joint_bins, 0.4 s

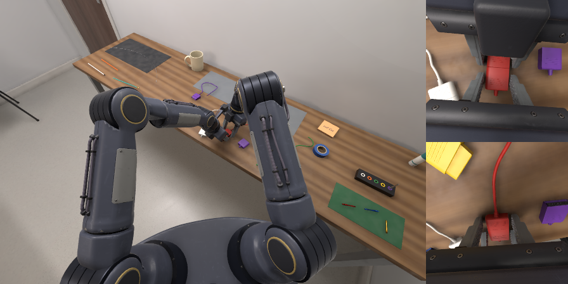R joints -15 66 -38 66 32 67 39, 570 -172 15, -16 27 -95, -86 -51 0, 50. L joints -22 67 8 79 -26 21 -15, 549 -138 16, 24 -41 -88, -86 -51 0, 45. Torso joints 527. Camera 45 -12 710, 56 -9 -82, -16 -99 0

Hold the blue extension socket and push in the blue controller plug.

127 124 127 128 127 131 129 115 128 122 129 132 129 130 128 115 128
